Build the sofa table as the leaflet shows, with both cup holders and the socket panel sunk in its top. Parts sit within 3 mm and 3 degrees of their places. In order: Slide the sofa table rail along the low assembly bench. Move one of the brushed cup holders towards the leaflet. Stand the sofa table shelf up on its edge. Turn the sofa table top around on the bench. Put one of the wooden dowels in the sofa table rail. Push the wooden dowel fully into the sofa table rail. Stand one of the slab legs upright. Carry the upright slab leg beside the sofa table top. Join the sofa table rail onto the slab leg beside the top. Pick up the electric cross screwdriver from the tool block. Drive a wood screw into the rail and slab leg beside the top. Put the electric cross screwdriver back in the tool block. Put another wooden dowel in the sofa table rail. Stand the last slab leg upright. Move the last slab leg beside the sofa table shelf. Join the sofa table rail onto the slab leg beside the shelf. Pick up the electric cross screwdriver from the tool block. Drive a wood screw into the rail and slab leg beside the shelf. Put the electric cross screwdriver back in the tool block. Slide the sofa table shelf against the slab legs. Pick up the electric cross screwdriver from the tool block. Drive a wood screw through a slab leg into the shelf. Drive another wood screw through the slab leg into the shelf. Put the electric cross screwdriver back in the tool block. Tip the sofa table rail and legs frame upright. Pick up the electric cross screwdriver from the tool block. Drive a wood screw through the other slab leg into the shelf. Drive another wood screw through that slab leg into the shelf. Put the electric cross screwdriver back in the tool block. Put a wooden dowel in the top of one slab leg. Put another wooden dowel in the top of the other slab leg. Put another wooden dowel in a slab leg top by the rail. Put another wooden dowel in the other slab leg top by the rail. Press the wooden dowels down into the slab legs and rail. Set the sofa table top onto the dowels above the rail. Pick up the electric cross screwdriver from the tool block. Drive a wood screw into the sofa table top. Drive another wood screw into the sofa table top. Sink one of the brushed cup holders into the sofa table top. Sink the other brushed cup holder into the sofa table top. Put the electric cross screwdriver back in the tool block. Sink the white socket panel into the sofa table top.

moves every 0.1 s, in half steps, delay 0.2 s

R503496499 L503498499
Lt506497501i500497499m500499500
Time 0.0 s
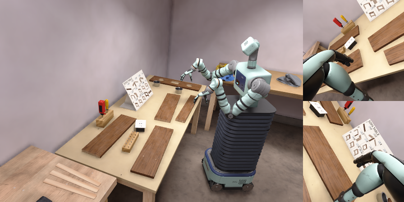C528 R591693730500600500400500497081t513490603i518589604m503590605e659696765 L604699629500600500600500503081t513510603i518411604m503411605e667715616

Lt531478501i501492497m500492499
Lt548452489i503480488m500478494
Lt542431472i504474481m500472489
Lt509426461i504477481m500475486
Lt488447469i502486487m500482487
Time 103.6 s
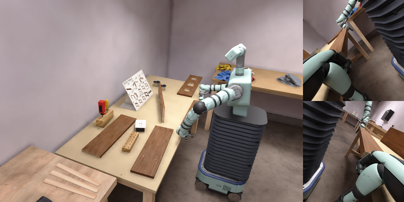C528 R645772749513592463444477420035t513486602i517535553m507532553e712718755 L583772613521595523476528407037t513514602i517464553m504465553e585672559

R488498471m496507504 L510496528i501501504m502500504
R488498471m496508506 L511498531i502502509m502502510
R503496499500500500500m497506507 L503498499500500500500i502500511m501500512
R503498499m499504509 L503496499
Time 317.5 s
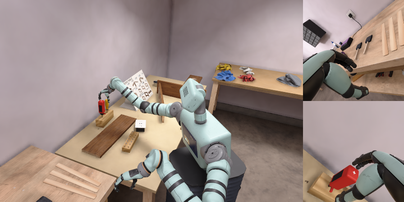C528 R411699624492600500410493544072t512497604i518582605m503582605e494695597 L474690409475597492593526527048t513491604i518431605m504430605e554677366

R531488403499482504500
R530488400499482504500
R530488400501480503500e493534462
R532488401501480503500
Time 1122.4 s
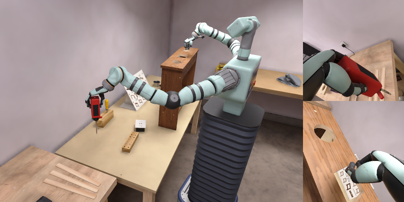C528 R575608684501600500400501497000t529554586i517535554m505534553e666590683 L430630484486599494594515529036t514486605i518437605m503437605e526617479

hold
hold
hold
L508500509500502500500
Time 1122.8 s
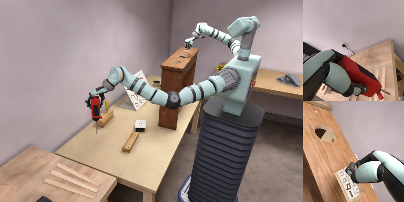C528 R575608684500600500400500497000t529554586i517535554m505534553e667590683 L430630484486599494594515529037t512486605i517437605m503437605e526617479

L513510517500506500500
L519520527500510500500
L524530537500514500500
L530544550501518498500
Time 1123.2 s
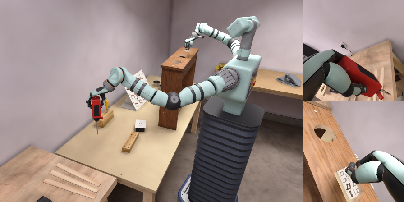C528 R575608684501600500400501497000t529554586i517535554m505534553e667590683 L431632486486599494595515527037t512486605i517437605m503437605e527619479

L533554559501520498500
L535560566501522498500
L537562569503524499500
L537562569503524499500
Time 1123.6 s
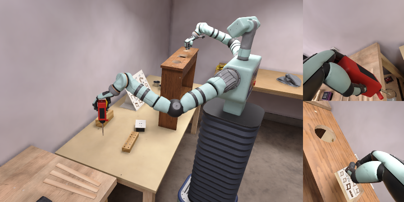C528 R575608684501600500400501497000t529554586i517535554m505534553e667590683 L436643497486599495598514515037t512486605i517437605m503437605e531628477

L537562569501524498500
L537560567501524498500
L537562569503524499500
L537562569503524499500
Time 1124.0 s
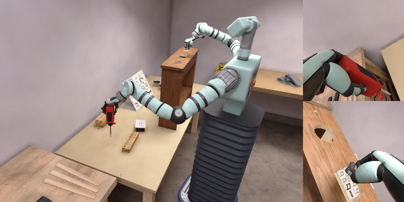C528 R575608684501600500400501497000t529554586i517535554m505534553e667590683 L444658512487599498599513497037t512486605i517437605m503437605e536637477

L537560567501524498500
L535562566501524498500
L535560566503524499500
L537560567502524501500
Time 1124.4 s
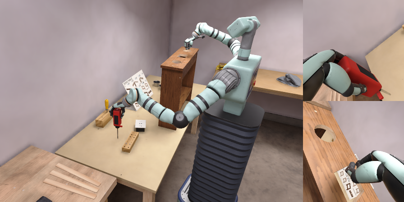C528 R575608684501600500400501497000t529554586i517535554m505534553e667590683 L452673527488599501597512479037t512486605i517437605m503437605e540645480

L535562566500524500500
L534560564501522498500
L535556562503522499500
L529548554501520498500
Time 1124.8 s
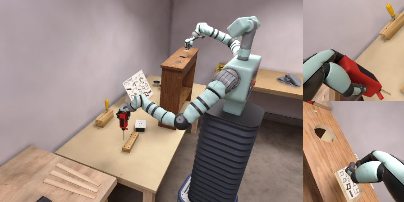C528 R575608684500600500400500497000t529554586i517535554m505534553e667590683 L459688543489599504591512461037t512486605i517437605m503437605e543652485

L524536543500514500500
L518522529502510501500
L512512516502508501500
L506504506
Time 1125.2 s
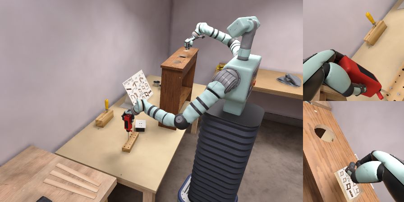C528 R575608684500600500400500497000t529554586i517535554m505534553e667590683 L465700555490599505585511448037t512486605i517437605m503437605e544655491

L504498501
hold
hold
hold
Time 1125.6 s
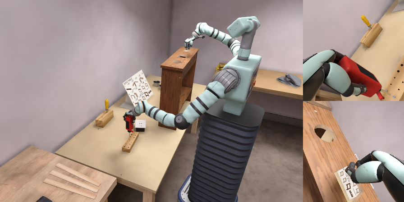C528 R575608684500600500400500497000t529554586i517535554m505534553e667590683 L467703558490599506583512445037t512486605i517437605m503437605e544656493

hold
L501494498
hold
L501496498
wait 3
L503498497501500498500
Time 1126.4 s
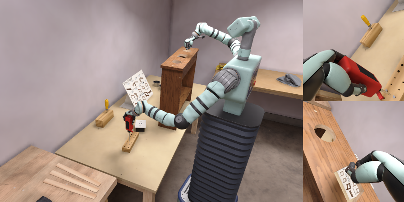C528 R575608684500600500400500497000t529554586i517535554m505534553e667590683 L466703558490599506583512445037t512486605i517437605m503437605e544656493

L503502497
L503508497
L503510497
L503508499499500497500
L503504499
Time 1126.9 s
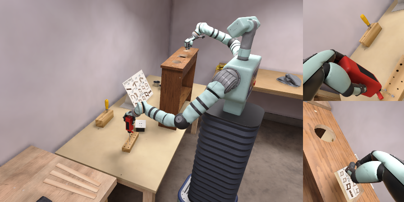C528 R575608684500600500400500497000t529554586i517535554m505534553e667590683 L466705558491599507583511445037t512486605i517437605m503437605e544656493

hold
hold
hold
L501496498
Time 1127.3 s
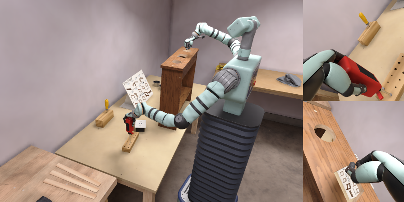C528 R575608684500600500400500497000t529554586i517535554m505534553e667590683 L467707557492600506583510445037t512486605i517437605m503437605e544656494

L501498498
L500500500
L500500500
L502502501
L503502499
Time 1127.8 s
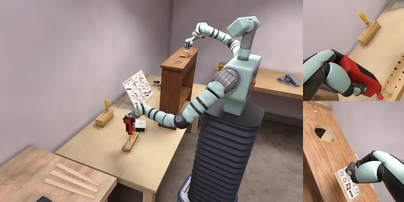C528 R575608684500600500400500497000t529554586i517535554m505534553e667590683 L466708557493600506583510445037t512486605i517437605m503437605e544656494

L503504499
hold
hold
L501504498
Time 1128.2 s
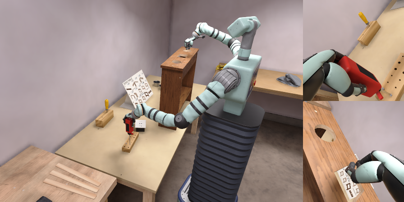C528 R576608684500600500400500497000t529554586i517535554m505534553e667590683 L466708558492599506583510445037t512486605i517437605m503437605e544656495

hold
hold
L503500497
hold
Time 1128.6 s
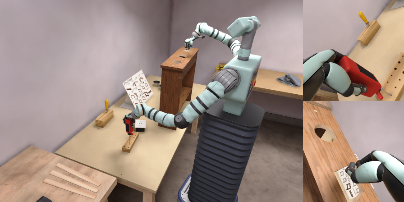C528 R576608684500600500400500497000t529554586i517535554m505534553e666590683 L466709558492600506583510445037t512486605i517437605m503437605e544656495

hold
hold
hold
hold
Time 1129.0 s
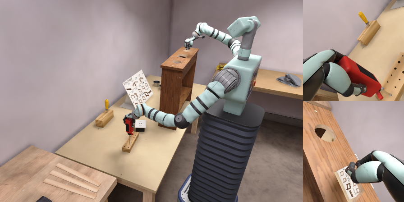C528 R576608684500600500400500497000t529554586i517535554m505534553e667590683 L466709558492600506583510446037t512486605i517437605m503437605e544656495

hold
L503496499
L503490499
L501480498
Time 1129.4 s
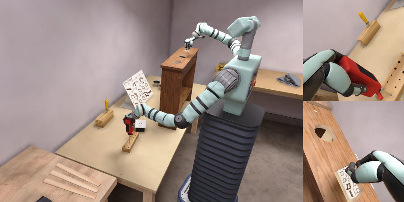C528 R576608684500600500400500497000t529554586i517535554m505534553e667590683 L466708558492600506583510445037t512486605i517437605m503437605e544656495

L501472498
L503468499
L503466497
L503464499
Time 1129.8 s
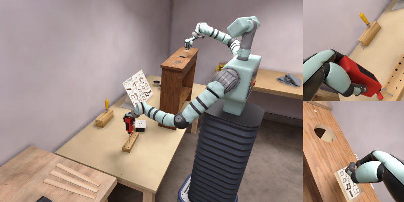C528 R575608684501600500400501497000t529554586i517535554m505534553e667590683 L466705558493600506583510445037t512486605i517437605m503437605e544656494

L502462501
L501456498
L501450498
L503458499
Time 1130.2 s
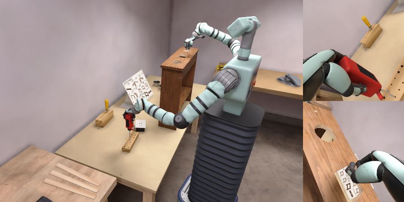C528 R576608684500600500400500497000t529554586i517535554m505534553e667590683 L466698558492600506583510445037t512486605i517437605m503437605e543654492

L503470499
L501482498
hold
hold
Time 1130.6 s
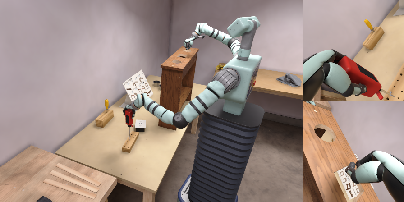C528 R575608684500600500400500497000t529554586i517535554m505534553e667590683 L466691557492600506583510445037t512486605i517437605m503437605e542653490

hold
R500496494 L508484502
R497496489499498502500 L511472506502502501500
R493496483499496504500 L516456509502504501500
R490496480499494504500 L523440514500504500500
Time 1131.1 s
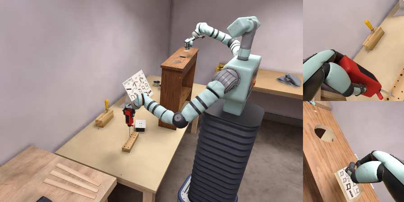C528 R575608684500600500400500497000t529554586i517535554m505534553e666590683 L466690558492600506583510445037t512486605i517437605m503437605e542652490

R485496474499492504500 L528422517500506500500
R479496466498492506500 L531410521500508500500
R478496464500492506500 L534404524500508500500
R478496465500490506500 L534400524501508498500
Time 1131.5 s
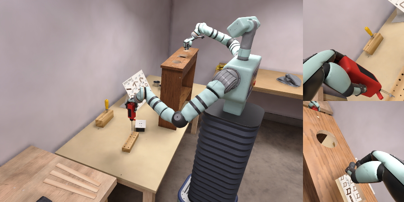C528 R573608680498600499400498493000t529554586i517535554m505534553e664591683 L470680560492599507582510443037t512486605i517437605m503437605e540650489

R478496464498490506500 L536400524501508498500
R478496464498490506500 L536400524500508500500
R478496464498490506500 L536398524500508500500
R478496464498492506500 L536398524501508498500
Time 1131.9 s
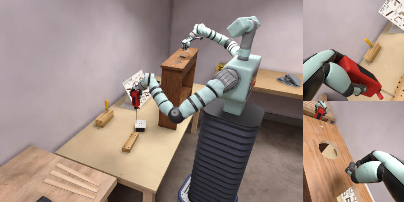C528 R566607672494600498401494485000t529554586i517535554m505534553e659592684 L478657567493599508578510438037t512486605i517437605m503437605e534643490

R478496465498492508500 L537398522501508498500
R478496465498490508500 L537400522500508500500
R478496464498490506500 L536398524500508500500
R480496464498490506500 L536398524500508500500
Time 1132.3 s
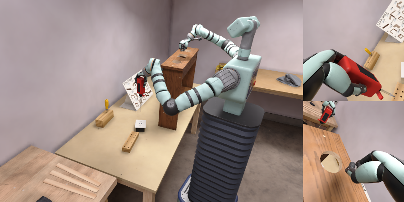C528 R560607664490599496403489478000t529554586i517535554m505534553e654594684 L486635572493599508574510433037t512486605i517437605m503437605e527633493

R478496464498490506500 L536398524500508500500e476436536
R478496464498490506500 L536400524501508498500
R478496465498492508500 L538398525501508498500
R478496465498492508500 L537398522500508500500
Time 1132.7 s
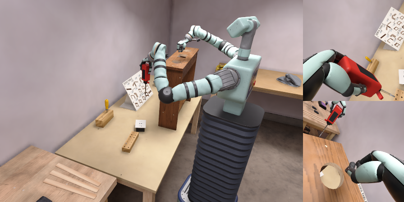C528 R555607657486599494405485472000t529554586i517535554m505534553e647596683 L492617577493599508570511429037t512486605i517437605m503437605e521618500

R480496464498490506500 L537400522502508501500
R480496464500490506500 L539400523502508501500
R478494464498490506500 L537400522500508500500e503428543
R478494464498490506500 L537400522500508500500e507434549
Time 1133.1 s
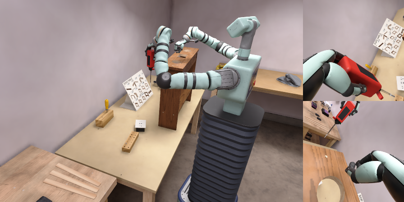C528 R549607648482598491409480465000t529554586i517535554m505534553e641598682 L501593584494599509565510425037t512486605i517437605m503437605e518600506

R478496465498492508500 L536404524502508501500e512432540
R479496468498492508500 L535406522502508501500e517428537
R484498472498492506500 L531420516502506501500
R487496475499494504500 L525434512502504501500
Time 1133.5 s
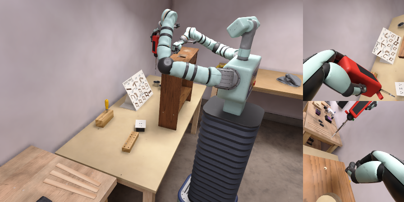C528 R543606640478597489412476458000t529554586i517535554m505534553e634600680 L508571589495599509560510421037t512486605i517437605m503437605e520583515

R492496480499496502500 L520452509502504501500
R495496488501498503500 L513468504
R498496493 L506482500
hold
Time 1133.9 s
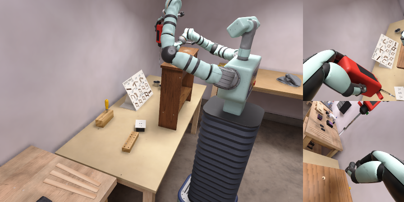C528 R539606635477596487415473454000t529554586i517535554m505534553e629601678 L514557593496599510557510419037t512486605i517437605m503437605e524571521

hold
hold
hold
hold
hold
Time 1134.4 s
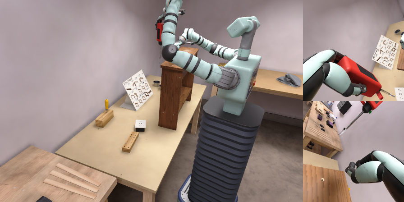C528 R539606635476596487416473454000t529554586i517535554m505534553e629602678 L514556593495599510557511418037t512486605i517437605m503437605e524570522

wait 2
B500497501
B500488505
B500477510
B500465515
R514498515497500501500 B500455520
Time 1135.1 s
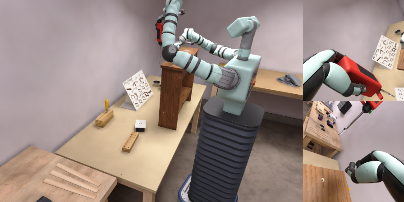C528 R539606635476596487416473453000t529554586i517535554m505534553e629602680 L514556593496599511557511419037t512486605i517437605m503437605e526570523

L517494518497500501500 B500447523
B500441525
B500438526
B501439527
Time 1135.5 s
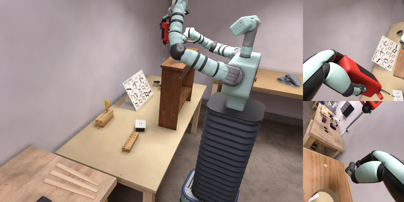C528 R545606646477596485419472449000t529554586i517535554m505534553e633602696 L524556604495599510562511422037t512486605i517437605m503437605e538569534

R498498493 B501442526
B500446523
B500454519
B500464515
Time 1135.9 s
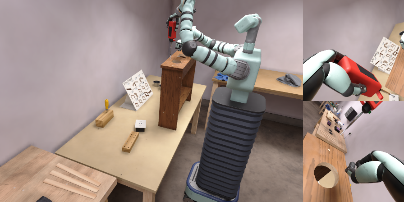C528 R553606663478596483423472442000t529554586i517535554m505534553e635602718 L535556619494599509568511428037t512486605i517437605m503437605e554570548

B500475511
B500487506
hold
hold
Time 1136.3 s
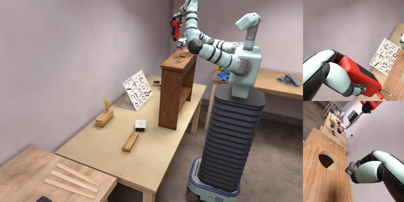C528 R557606674479596482426472439000t529554586i517535554m505534553e636602732 L541556629493599508572510431037t512486605i517437605m503437605e564570558

hold
hold
hold
hold
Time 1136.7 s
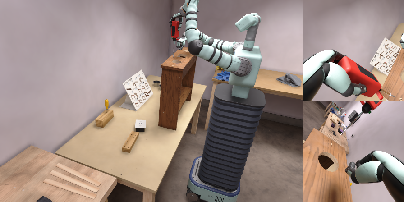C528 R556606671479596482426473438000t529554586i517535554m505534553e636602733 L540556626494599509572511431037t512486605i517437605m503437605e564570559

hold
hold
hold
hold
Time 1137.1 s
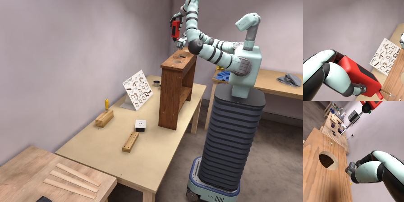C528 R557606673479596482426472438000t529554586i517535554m505534553e636602733 L541556628493599508572510431037t512486605i517437605m503437605e564570559

L502500494
L505504497
L506510500
L506516500
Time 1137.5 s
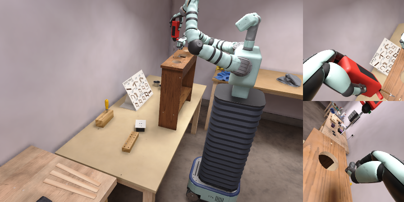C528 R556606672479596482426472438000t529554586i517535554m505534553e636602733 L540556627494599509572511431037t512486605i517437605m503437605e564570559

L505516497
L503518497
L504518495
L504518495
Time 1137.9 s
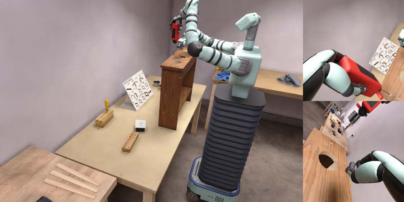C528 R556606673479596482426472438000t529554586i517535554m505534553e636602733 L541560627493599509572511431037t512486605i517437605m503437605e563573557

L505516497
L505516497
L505512497
L504506499
